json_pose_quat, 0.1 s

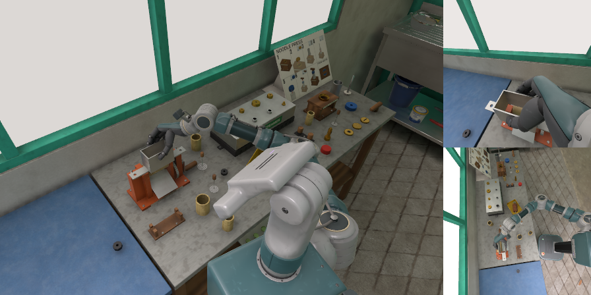R 644 49 245, -18 65 -74, 97 26 -1, 48, tips 15 13 124, 20 76 126, 4 76 126, -13 76 121, -28 76 109. Base. Camera -123 232 1005, 62 -36 -69, -47 -88 3
{"arm": {"position": [0.644, 0.049, 0.245], "rotation": [0.290, -0.570, -0.738, -0.215], "gripper": 0.048, "thumb": [0.015, 0.013, 0.124], "index": [0.020, 0.076, 0.126], "middle": [0.004, 0.076, 0.126], "ring": [-0.013, 0.076, 0.121], "little": [-0.028, 0.076, 0.109]}, "base": [0.000, 0.000, 0.000]}

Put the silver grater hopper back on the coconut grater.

{"arm": {"position": [0.677, 0.051, 0.242], "rotation": [0.284, -0.582, -0.729, -0.222], "gripper": 0.033, "thumb": [0.016, 0.043, 0.118], "index": [0.020, 0.059, 0.122], "middle": [0.004, 0.068, 0.124], "ring": [-0.013, 0.072, 0.121], "little": [-0.027, 0.075, 0.109]}}
